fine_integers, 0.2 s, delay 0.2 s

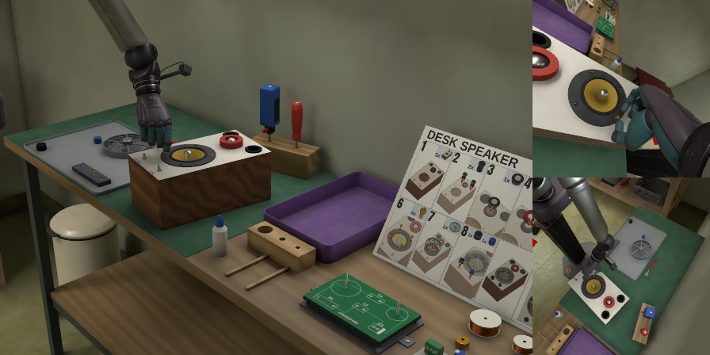R 473 -169 139, -2 -4 -100, -38 -92 5, 9, tips 18 29 106, 18 62 108, 7 43 73, -10 40 65, -21 39 59. Base. Camera -424 -1495 821, 62 66 -43, 73 -68 1
47330,-16925,13930,30384,-5957,-160,898,1761,2879,10633,1779,6230,10810,659,4323,7304,-966,4023,6471,-2135,3912,5852,0,0,0

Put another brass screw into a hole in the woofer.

45760,-11656,15685,30879,-2068,-91,721,1756,3012,10636,1769,6240,10806,659,4325,7404,-966,4023,6571,-2144,3912,5894,-8,-6,0
